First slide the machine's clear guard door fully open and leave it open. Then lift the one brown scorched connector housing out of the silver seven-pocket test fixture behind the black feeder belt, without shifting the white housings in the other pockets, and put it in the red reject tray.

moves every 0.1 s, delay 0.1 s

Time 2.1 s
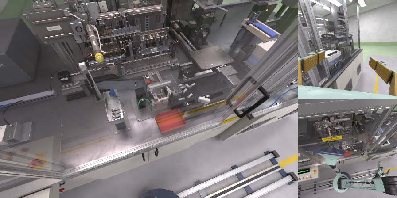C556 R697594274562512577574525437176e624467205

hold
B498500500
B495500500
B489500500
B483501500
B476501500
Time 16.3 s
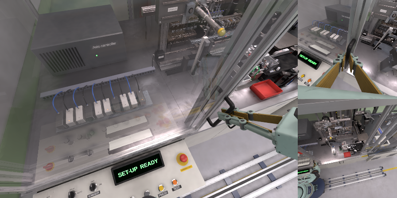C556 R573614309451563560577500563015e582450232

hold
R497500499
R495500498
R493500498
R499500500500500500500
hold
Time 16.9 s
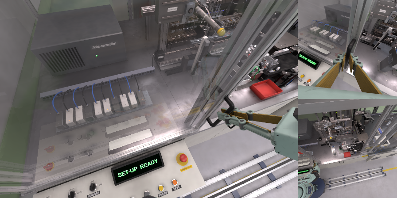C556 R573614309452563560578499563015e581450232

hold
hold
hold
hold
R500500500500500500500
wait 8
R500500500500500500530
hold
hold
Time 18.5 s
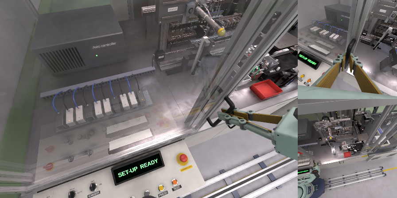C556 R573614309452564560578499563023e581450232

hold
hold
hold
R503496497
R508490491500499501500
R516484484500500501500
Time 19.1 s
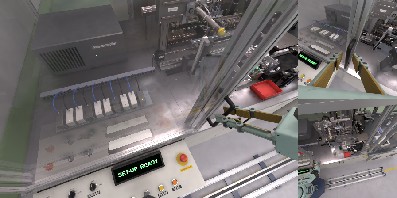C556 R573613308452563560578499563045e581449229

R525482482500501501500
R533483484501504501500
R544488489502509501500
R550493494502512502500
R552497497502513502500
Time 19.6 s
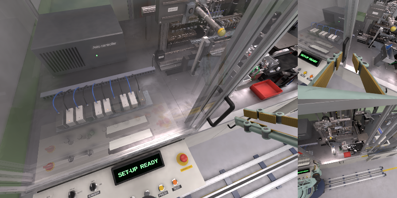C556 R590605300456561566583500556045e583447219

R551499499502513502500
R549499500502513501500
R542498499502512500500
R534499500502510500500
R523499500501507500500
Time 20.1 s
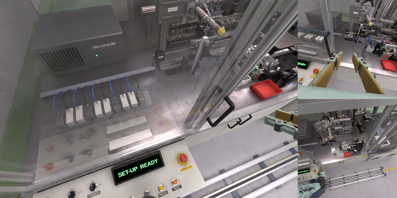C556 R614604299468557576593501538045e593450215

R512500500
hold
hold
hold
B501500500
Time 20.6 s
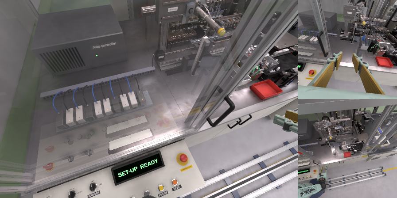C556 R619604299472557577594501534045e593451214

B506500500
B513500500
B521499500
B528499500
B534500499
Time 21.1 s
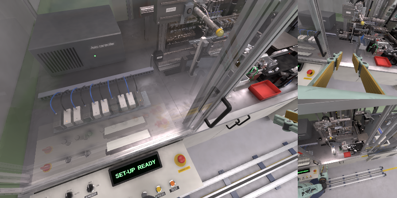C556 R619604299472557577594501533045e594450215

B540500499
B546499499
B551499500
B556499500
B560499499
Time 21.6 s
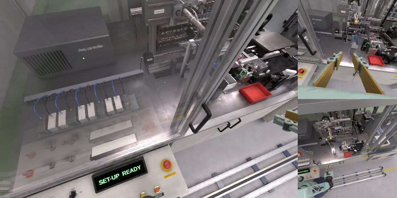C556 R619604299472557577594501533045e596450215

B564499499
B567499499
B569499499
B570499499
B571499499
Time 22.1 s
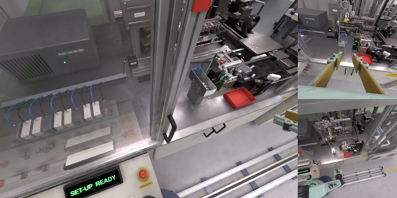C556 R619604299472557577594501534045e596450215

B571499499
B570499499
B568499499
B566499499
B564499499
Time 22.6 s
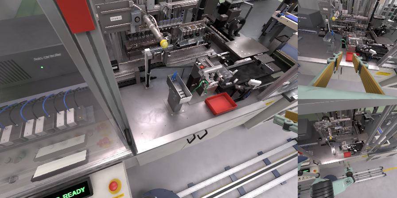C556 R619604299472557577594501534045e596450215

B561500499
B557500499
B551499499
B546499500
B540500500
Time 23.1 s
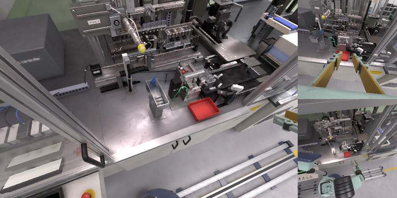C556 R619604299472557577594501534045e595451215

B534500500
B528500499
B521500499
B514500500
B507500500
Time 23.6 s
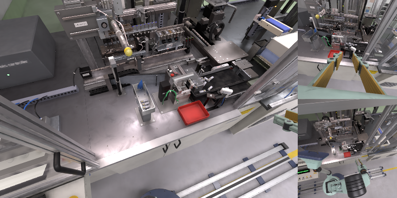C556 R619604299472557577594501534045e593451214

hold
hold
R494500515
R488500533
R483501546
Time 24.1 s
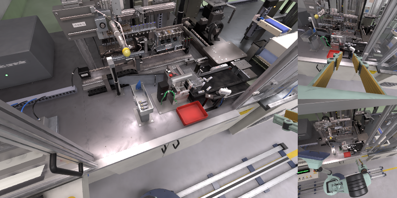C556 R617604303472557577594501534045e592451218

R481501549
R480501552
R480502553
R480502552
R480502553
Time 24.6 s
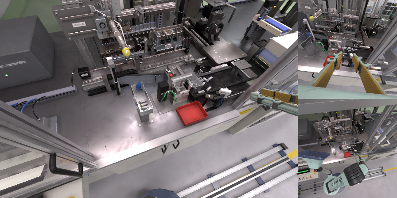C556 R607605330471558576594502534045e586452234

R480502554
R480502553
R480503553
R479504553
R479504553
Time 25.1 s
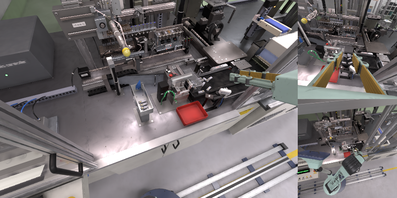C556 R596606358471558576594502535045e580456250

R480504553
R481504554
R480504553
R480505553
R480505553
